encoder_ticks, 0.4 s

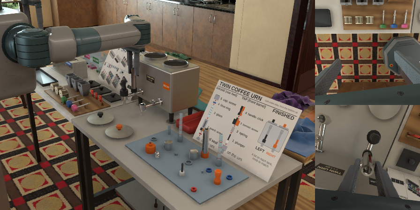R joints 89 7 -93 65 -90 86 56, 710 17 224, 0 1 -100, -4 100 1, 35. L joints 125 80 -99 119 -72 110 -138, 420 473 431, 0 0 -100, 0 -100 0, 128. Torso joints 758. Base. Camera -402 -1267 790, 65 64 -41, 71 -71 1
3059,2122,993,2782,1027,3030,2680,35,3470,2958,927,3401,1233,3294,475,128,758,0,0,2048

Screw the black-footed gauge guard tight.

3058,2119,995,2777,1026,3034,1977,35,3470,2958,927,3401,1233,3294,475,128,758,0,0,2048
